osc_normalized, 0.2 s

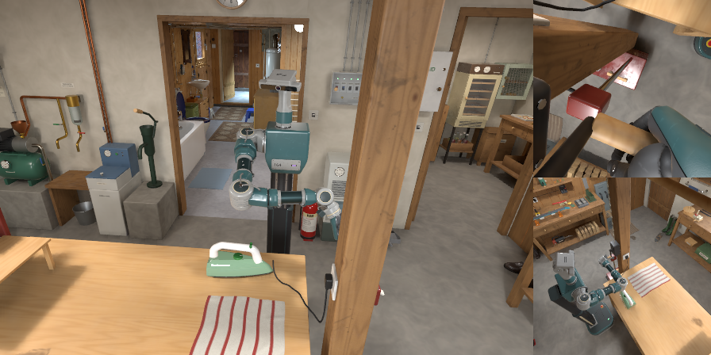R 448 315 222, 36 90 -23, -1 -24 -97, 0, tips 18 39 124, 21 48 120, 6 35 98, -9 32 94, -20 37 95. Camera 1446 17 939, -90 -6 -42, -8 100 2

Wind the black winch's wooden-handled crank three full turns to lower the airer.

[-0.003, 0.207, 0.068, 0.000, 0.000, 0.001, 1.00, 0.000, 0.000, 0.000, 0.000, 0.000, 0.000, 0.000, 0.000, 0.000, -0.001, -0.003, -0.026, 0.004, -0.007, -0.018]
